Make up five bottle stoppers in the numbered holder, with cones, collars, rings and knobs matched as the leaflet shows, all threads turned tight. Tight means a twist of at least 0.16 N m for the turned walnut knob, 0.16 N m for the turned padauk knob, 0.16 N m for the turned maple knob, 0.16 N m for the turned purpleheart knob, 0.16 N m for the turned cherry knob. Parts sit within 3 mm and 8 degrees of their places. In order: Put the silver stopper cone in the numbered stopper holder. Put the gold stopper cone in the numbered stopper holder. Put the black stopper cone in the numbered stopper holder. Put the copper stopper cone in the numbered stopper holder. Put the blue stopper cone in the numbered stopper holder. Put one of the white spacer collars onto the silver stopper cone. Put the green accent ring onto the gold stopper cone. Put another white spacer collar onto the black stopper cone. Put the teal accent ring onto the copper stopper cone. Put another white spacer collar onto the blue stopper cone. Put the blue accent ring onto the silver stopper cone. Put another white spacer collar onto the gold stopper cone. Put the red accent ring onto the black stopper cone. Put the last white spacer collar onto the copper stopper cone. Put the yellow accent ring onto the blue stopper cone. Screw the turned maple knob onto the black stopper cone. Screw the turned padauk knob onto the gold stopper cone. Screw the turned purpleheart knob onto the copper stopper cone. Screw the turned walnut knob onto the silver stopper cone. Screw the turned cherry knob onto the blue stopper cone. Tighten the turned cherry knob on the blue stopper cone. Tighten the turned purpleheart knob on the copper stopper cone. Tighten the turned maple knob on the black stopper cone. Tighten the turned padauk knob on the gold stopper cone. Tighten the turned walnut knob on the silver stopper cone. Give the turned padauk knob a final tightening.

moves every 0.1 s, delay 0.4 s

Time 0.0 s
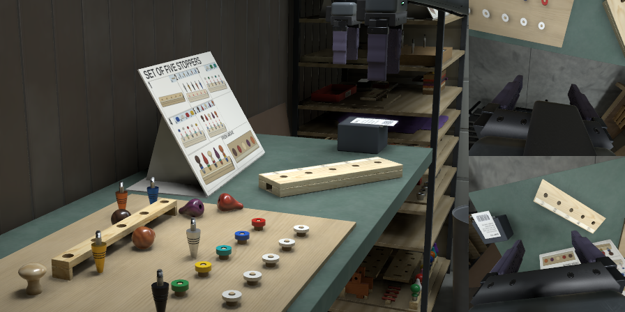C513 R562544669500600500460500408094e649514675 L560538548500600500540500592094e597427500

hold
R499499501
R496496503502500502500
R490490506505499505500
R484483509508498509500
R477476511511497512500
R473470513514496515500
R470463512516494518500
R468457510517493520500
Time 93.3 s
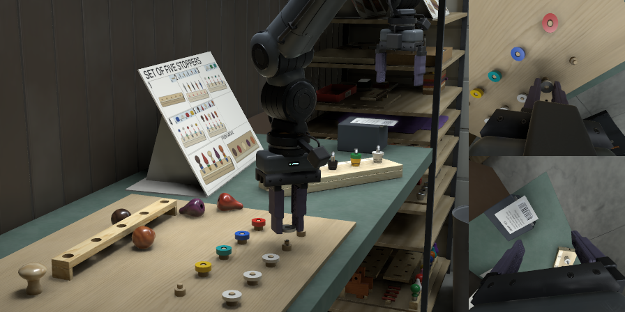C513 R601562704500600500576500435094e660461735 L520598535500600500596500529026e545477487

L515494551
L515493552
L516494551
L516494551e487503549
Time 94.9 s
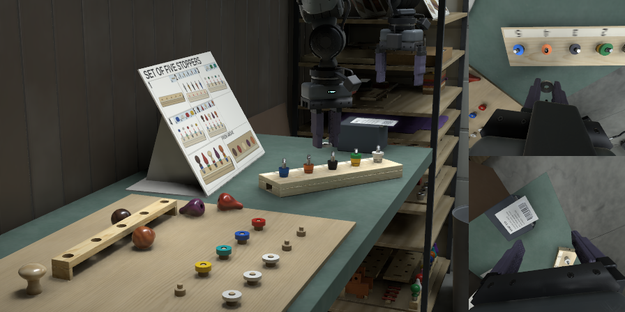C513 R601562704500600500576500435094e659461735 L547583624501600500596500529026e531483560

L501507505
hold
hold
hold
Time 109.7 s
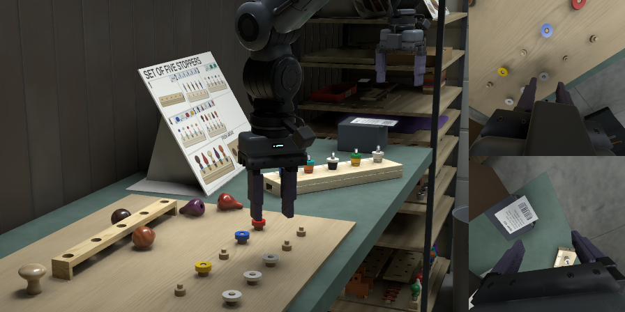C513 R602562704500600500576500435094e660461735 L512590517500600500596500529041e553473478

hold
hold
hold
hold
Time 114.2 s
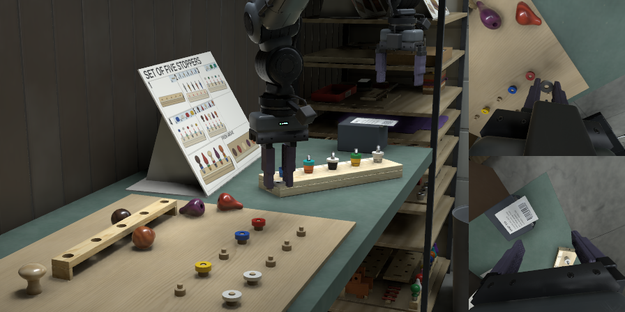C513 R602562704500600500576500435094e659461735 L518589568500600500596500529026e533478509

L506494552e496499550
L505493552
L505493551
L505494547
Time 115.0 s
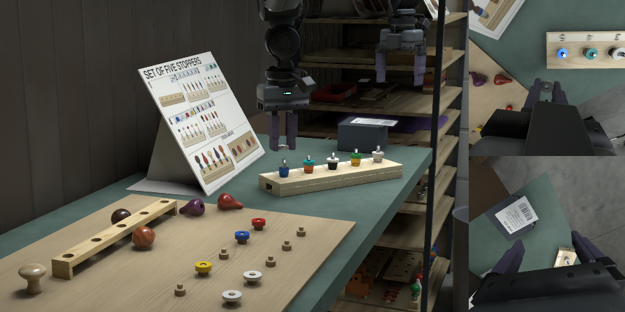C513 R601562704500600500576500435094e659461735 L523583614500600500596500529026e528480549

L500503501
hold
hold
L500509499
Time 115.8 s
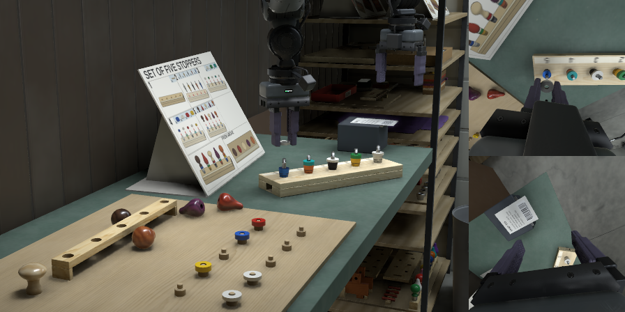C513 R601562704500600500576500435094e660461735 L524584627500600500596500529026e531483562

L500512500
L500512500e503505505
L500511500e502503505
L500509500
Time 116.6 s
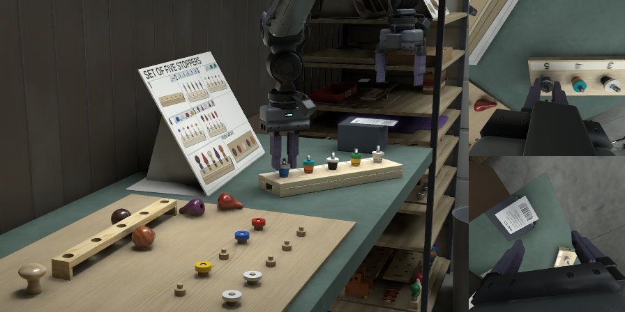C513 R602562704500600500576500435094e659461735 L525597627500600500596500529026e534489564

hold
hold
hold
hold
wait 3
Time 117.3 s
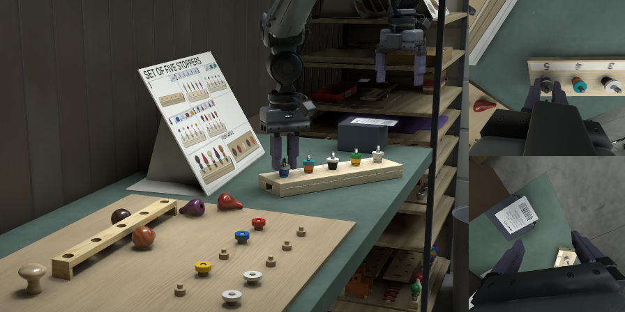C513 R602562704500600500576500435094e660461735 L525597627500600500596500529026e534490565

L500491499
L500481497
L496475488
L494476477
L490484464
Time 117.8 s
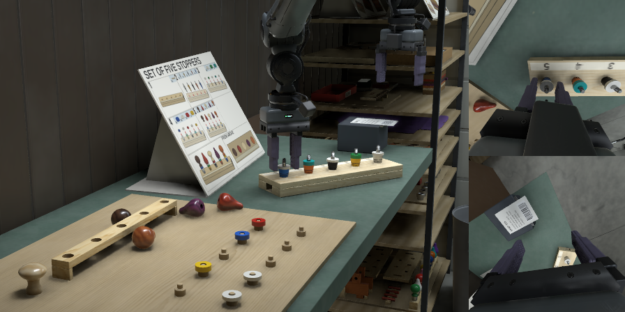C513 R602562704500600500576500435094e660461735 L525597627500600500596500529038e534490565

L488495455
L487499451e495491456
L487500450e497491458
L487500450e500493458
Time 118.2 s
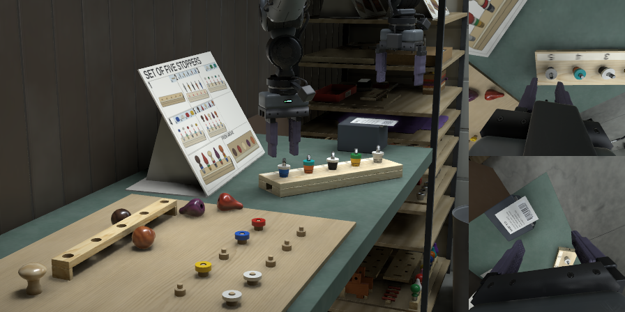C513 R602562704500600500576500435094e660461735 L523587621500600500596500529038e530484557

L487501450
L487500451
L487500450
L487500451
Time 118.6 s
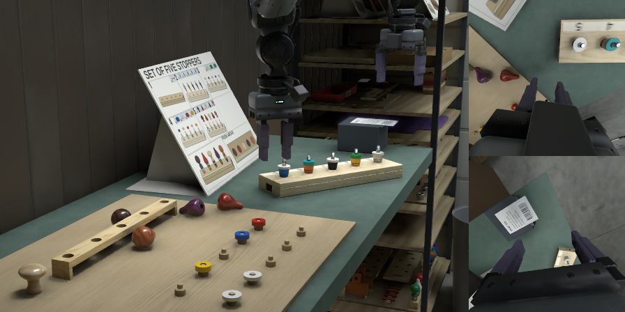C513 R601562704500600500576500435094e660461735 L517586601500600500596500529038e528480538

L487500451e510492465
L487500450
L486500451
L487501452
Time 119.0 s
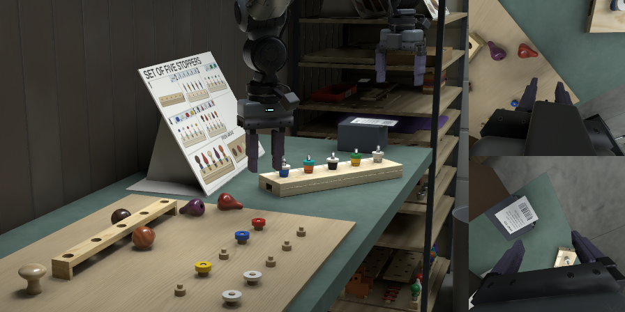C513 R602562704500600500576500435094e660461735 L511586578500600500596500529038e530478518

L488504455
L491513465
L495521478e502505498
L497521490
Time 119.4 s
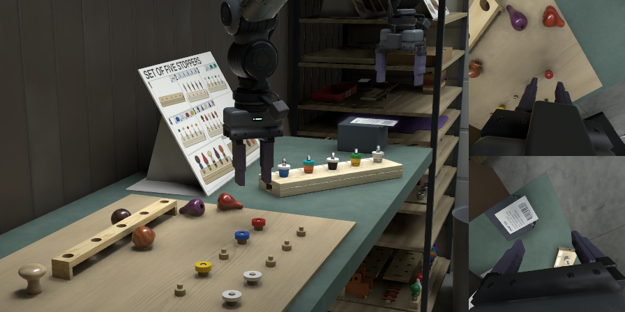C513 R602562704500600500576500435094e660461735 L505586556500600500596500529038e535475503

L498517497
L500510499
hold
hold
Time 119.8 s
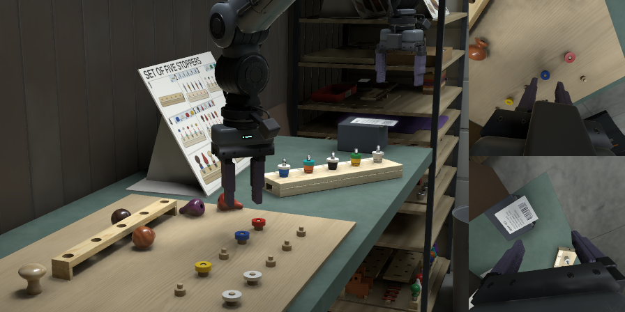C513 R602562704500600500576500435094e659461735 L501591541501600500596499529038e539476496

L500509500
L500518501
L500519501
L500516501500500501500
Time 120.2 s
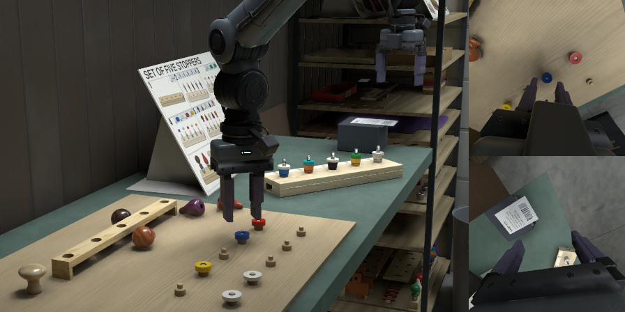C513 R602562704500600500576500435094e659461735 L501596540500600500596500529038e538478498

L500510500
hold
hold
L500500500500500500462
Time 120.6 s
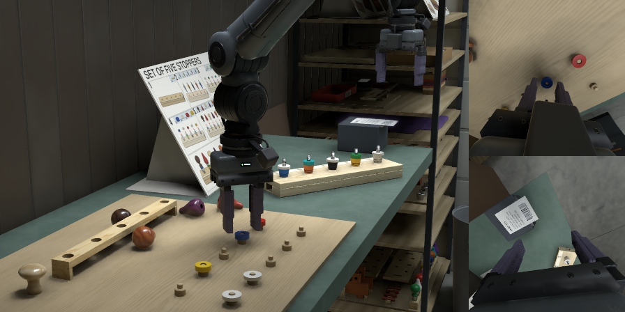C513 R602562704500600500576500435094e659461735 L501602540500600500596500529038e538482500

hold
hold
hold
hold
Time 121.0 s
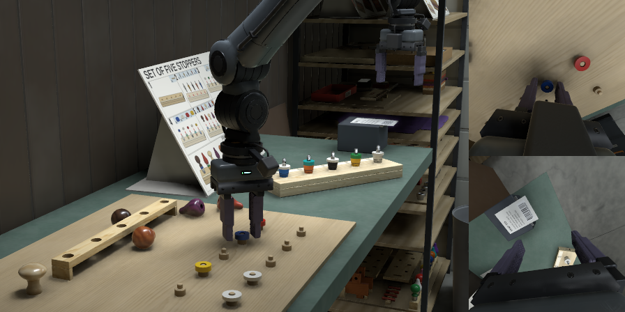C513 R601562704500600500576500435094e659461735 L501604540500600500596500529038e537483501

hold
hold
hold
L501489501
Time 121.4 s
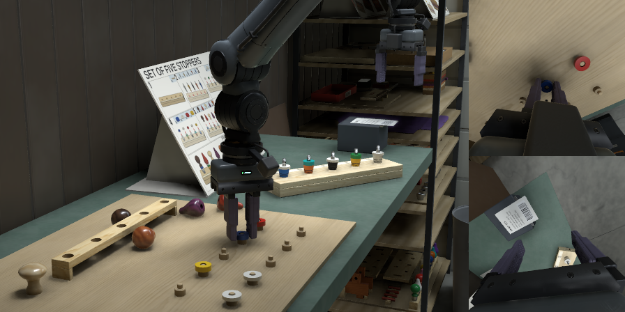C513 R602562704500600500576500435094e659461735 L501604540500600500596500529024e537483501

L502479503
L508475513
L517477526e498489500
L524484536e493493510
L529491542
L531495545
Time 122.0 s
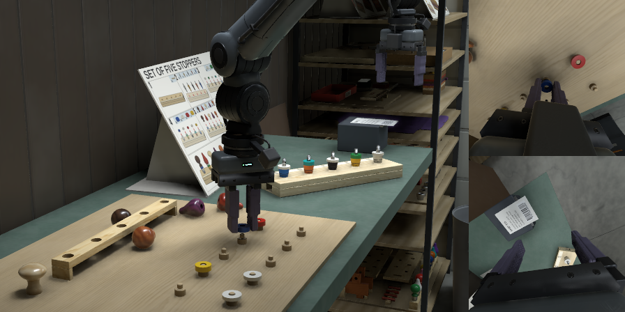C513 R602562704500600500576500435094e659461735 L501600541499600500596501529024e538481499

L531495546
L530495545e489504529
L530495545e489504533
L530495546e490505535
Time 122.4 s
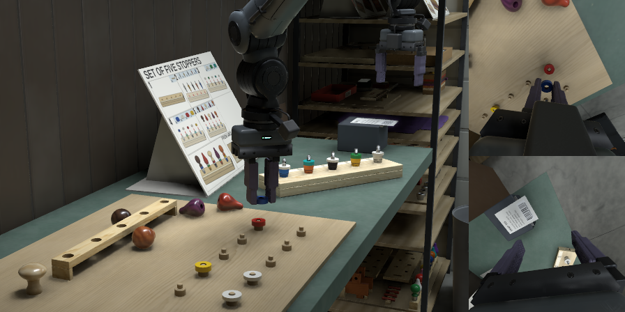C513 R601562704500600500576500435094e660461735 L511592555499600500596501529024e536478502

L531495545e491505538
L530494545
L530494545
L530495545
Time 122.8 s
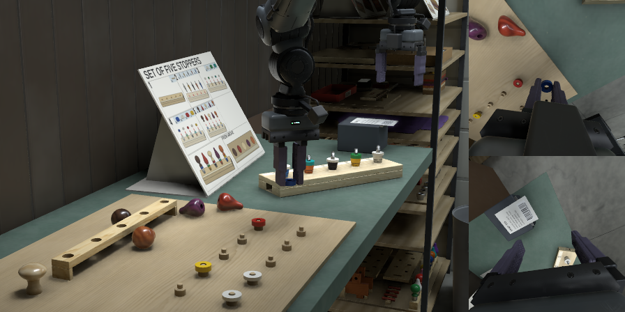C513 R601562704500600500576500435094e659461735 L525590576499600500596501529024e531480515

L531495546e500505547
L531494545e503503549
L530494545e506504548
L530495545e510505549
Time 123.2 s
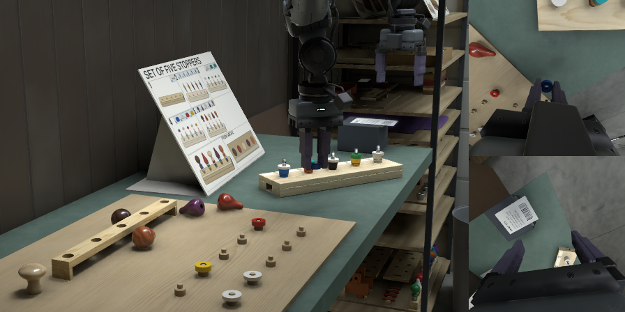C513 R601562704500600500576500435094e659461735 L539588596500600500596501529024e528483532

L530495545e513502549
L530494546e515492551
L530494545e519492551
L530494545e522497546
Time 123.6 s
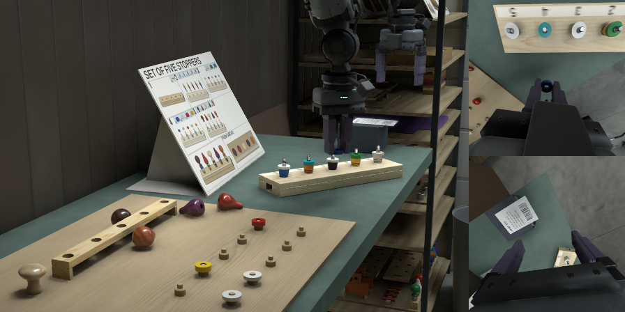C513 R601562704500600500576500435094e659461735 L552585616500600500596500529024e530485554

L530495544
L528495541
L524496536
L516503524
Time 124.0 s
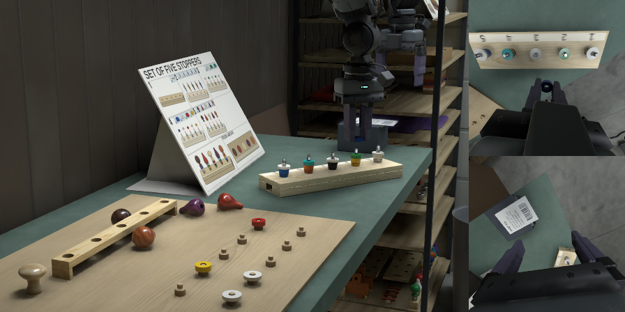C513 R602562704500600500576500435094e659461735 L566583636500600500596500529024e537484576

L508509512
L503507504
hold
L500500500
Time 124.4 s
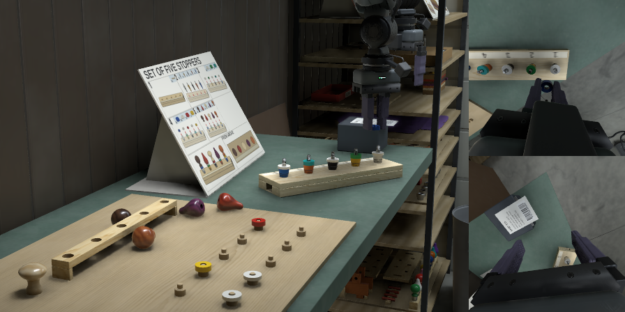C513 R602562704500600500576500435094e659461735 L579581655500600499596500529024e551485596

hold
L500501500
L500508500
L500515500
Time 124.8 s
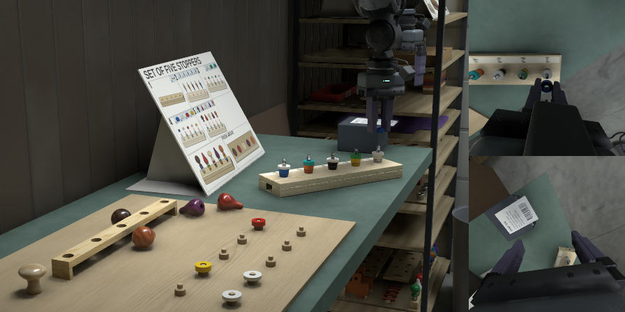C513 R602562704500600500576500435094e659461735 L581583657500600500596500529024e552486597

L501516500
L500514500501500500500
L500513500
L499512500
L500511500e503503502
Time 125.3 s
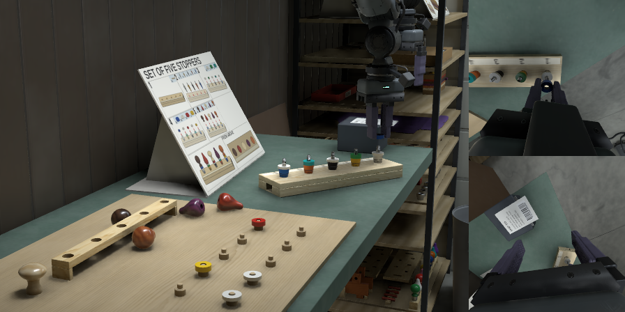C513 R602562704500600500576500435094e659461735 L581588657500600500596500529024e553489597

L500510500
hold
hold
L500500500
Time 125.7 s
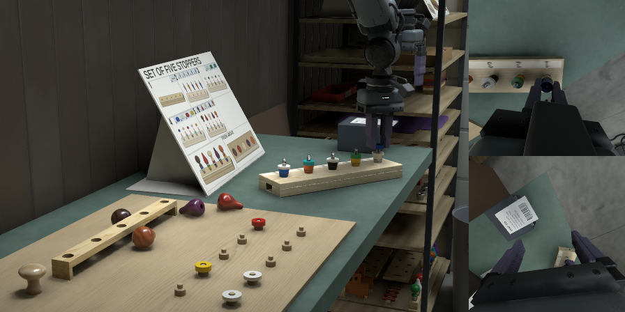C513 R602562704500600500576500435094e659461735 L581593657500600500596500529024e554492597

hold
L500500500500500500512
hold
hold
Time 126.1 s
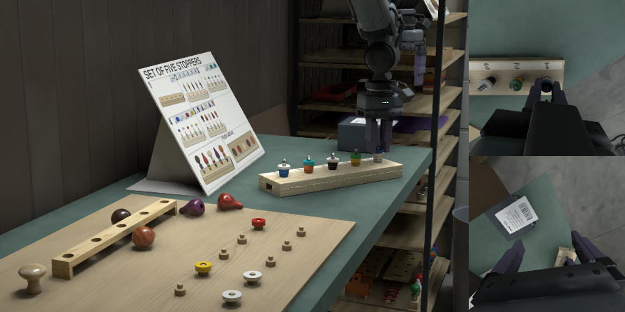C513 R602562704500600500576500435094e660461735 L581595657500600500596500529024e555493597

hold
hold
hold
L500490499
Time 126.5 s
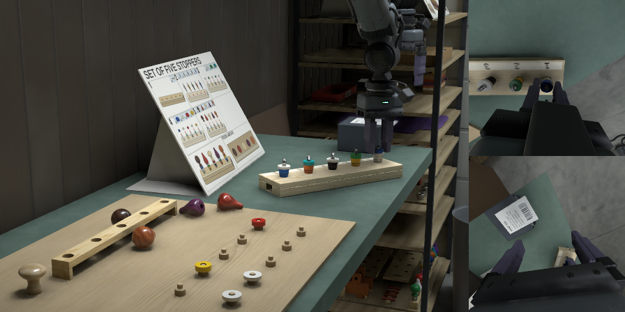C513 R602562704500600500576500435094e660461735 L581595657500600500596500529035e555493597

L498481495
L491483482
L484489467499500500505
L480495457e471493464
L478499453e470493457
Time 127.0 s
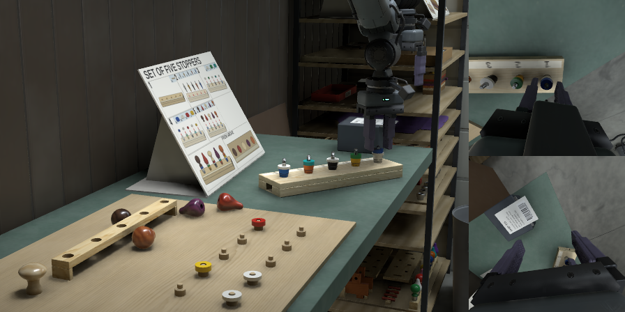C513 R602562704500600500576500435094e660461735 L581592657500600501596500529036e554492597

L476501451e472494453
L477501450e476494453
L477501451e480494453
L477501451e483493451
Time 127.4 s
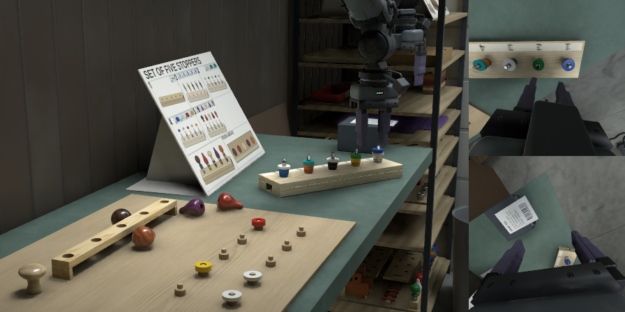C513 R602562704500600500576500435094e660461735 L573588642500600500596500529041e544488586

L477501450e486492449
L477501451e490493449
L477501451e493492446
L477501451e497491447
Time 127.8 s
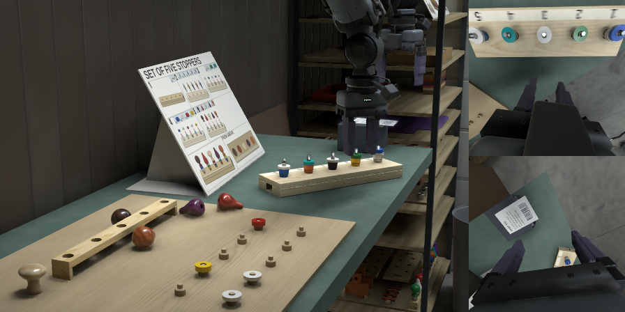C513 R602562704500600500576500435094e660461735 L563588620500600500596500529041e533486565

L477501451e501491448
L477501451e504489447
L477501451e508490448
L477501451e512492450
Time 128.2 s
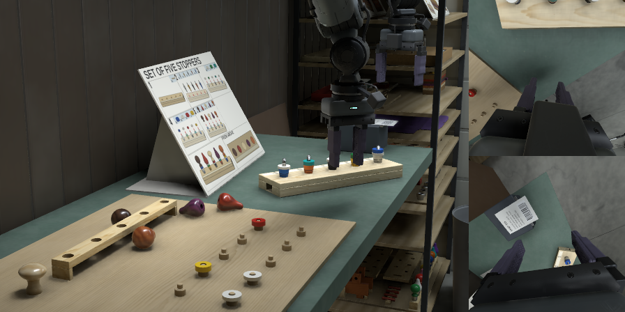C513 R602562704500600500576500435094e660461735 L552588598500600500596500529041e528482542

L477501451e515491452
L476501451
L477501451e523499453
L477501451
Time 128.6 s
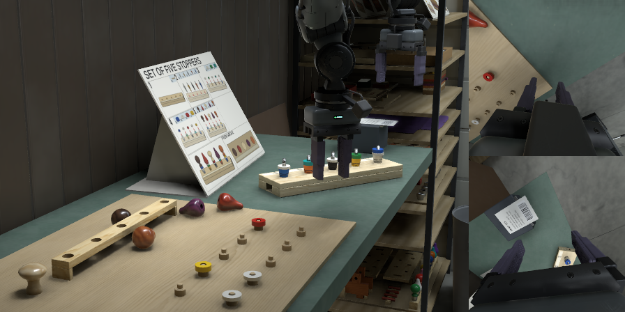C513 R601562704500600500576500435094e660461735 L542589576500600500596500529041e530478519

L477501451
L476501451
L476501451
L477501451
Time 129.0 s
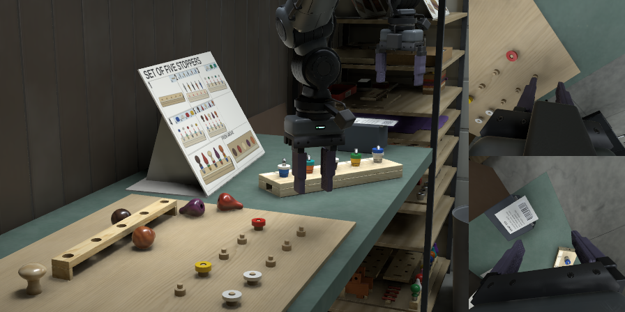C513 R602562704500600500576500435094e660461735 L531589554500600500596500529041e538476498

L477500451
L477501451
L477501451
L477501452
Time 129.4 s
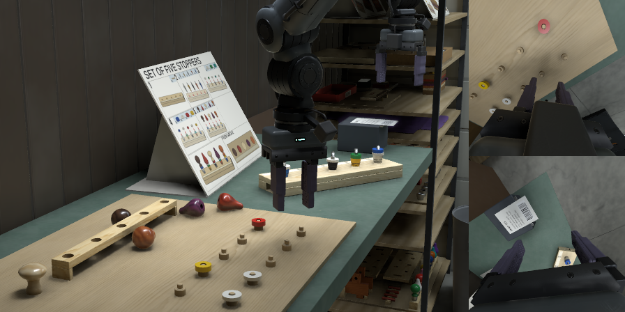C513 R602562704500600500576500435094e660461735 L521590532500600500596500529041e548474483

L480505457
L483511465
L491515480500500500500
L496516493
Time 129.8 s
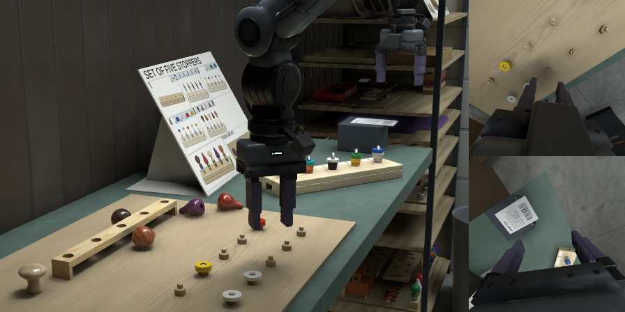C513 R602562704500600500576500435094e660461735 L510590510500600500596500529041e555473476

L500511499
hold
hold
hold
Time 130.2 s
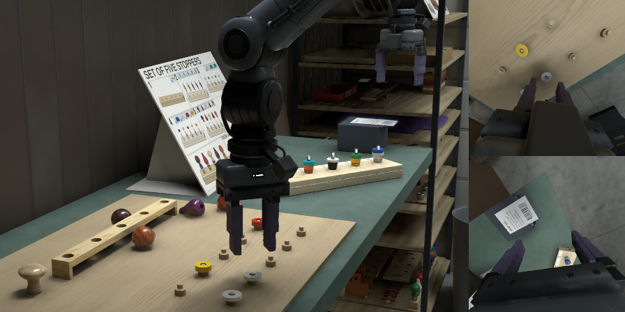C513 R601562704500600500576500435094e659461735 L504595498500600500596500529041e555475476

L499508501
L499517501
L500519501
L500515500
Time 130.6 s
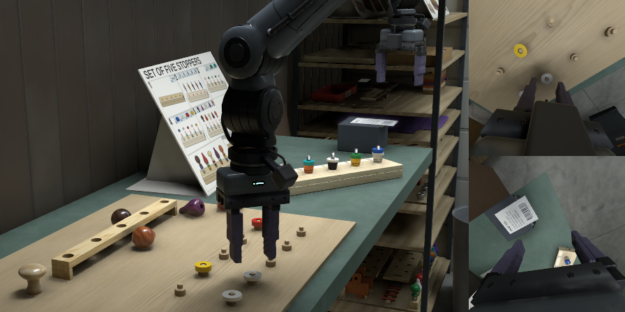C513 R602562704500600500576500435094e659461735 L504597498500600500596500529041e554476477

L500508500
hold
L500500500
L500500500500500500460
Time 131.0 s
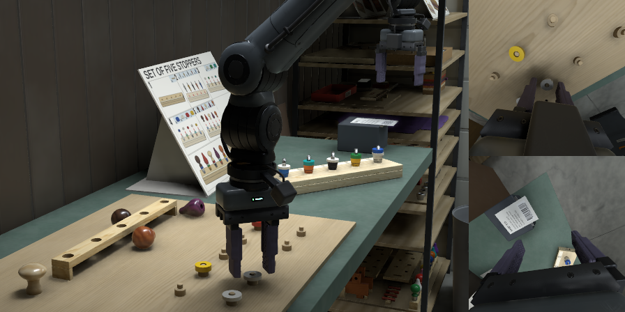C513 R602562704500600500576500435094e659461735 L504604498500600500596500529041e552479480

hold
hold
hold
hold
hold
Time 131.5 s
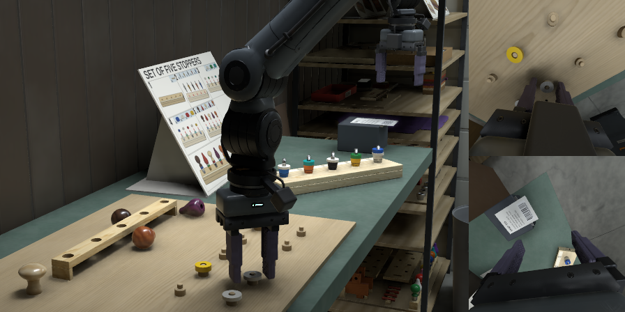C513 R602562704500600500576500435094e659461735 L504605498500600500596500529040e551480481

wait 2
L500490501
L501480503
L505476514
L511477528
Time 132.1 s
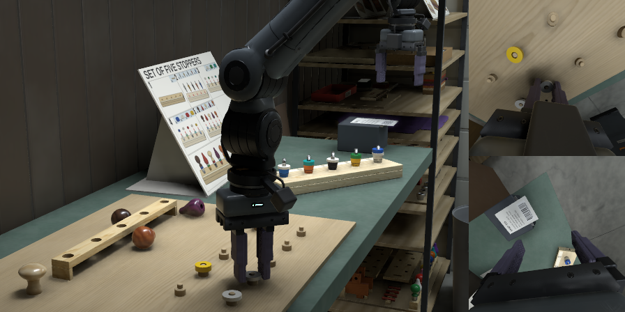C513 R602562704500600500576500435094e659461735 L504605498500600500596500529026e551480481

L516484541
L519492547e493497506
L520496550e488498511
L520495550e486500514
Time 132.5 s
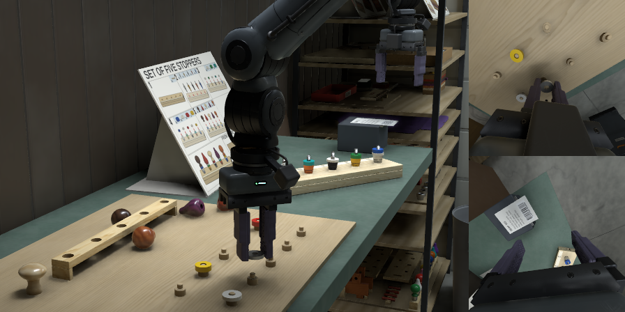C513 R601562704500600500576500435094e659461735 L506596503500600500596500529026e554477478

L520495550
L520496550
L520496550
L520495550
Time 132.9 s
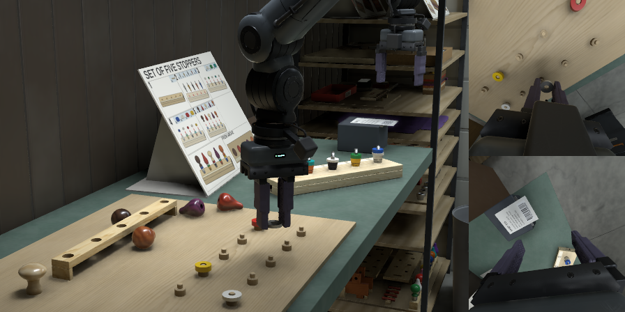C513 R602562704500600500576500435094e659461735 L514593523500600500596500529026e552475479

L520495550e479503531
L520496551e478503536
L519495550e480505538
L521495550e482507541
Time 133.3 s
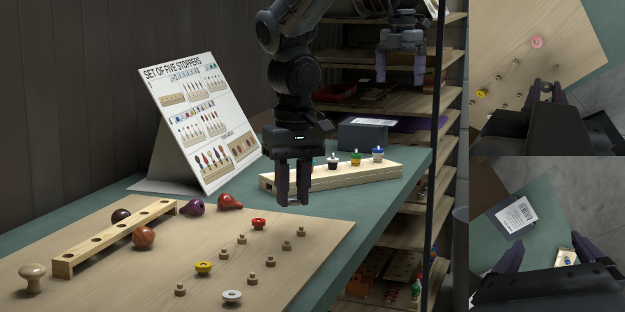C513 R602562704500600500576500435094e659461735 L523590546500600500596500529026e545477488

L520495550e484507544
L520496550e486506546
L520495550
L520495550
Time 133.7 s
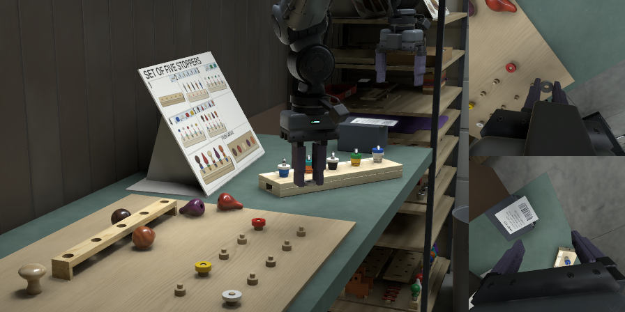C513 R602562704500600500576500435094e659461735 L532588568500600500596500529026e535479503

L519495551
L520495551e498504552
L520495550e502504552
L520496549e506504552
